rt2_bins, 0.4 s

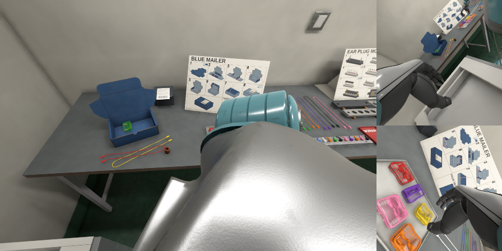R 37 -650 866, -22 -17 -96, 61 -80 1, 52, tips 15 13 124, 21 80 125, 4 80 125. L 467 229 1097, -2 0 -100, -24 97 1, 52, tips 15 -13 125, 21 -80 125, 4 -80 125. Base. Head -67 47. Camera 89 -74 1396, 27 -63 -73, -92 -39 0

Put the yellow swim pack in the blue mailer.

0 130 129 114 130 129 126 118 128 128 128 128 128 128 128 128 128 128 128 128 128 128 128 117 128 128 128 128 128 128 128 128 128 128 128 128 128 128
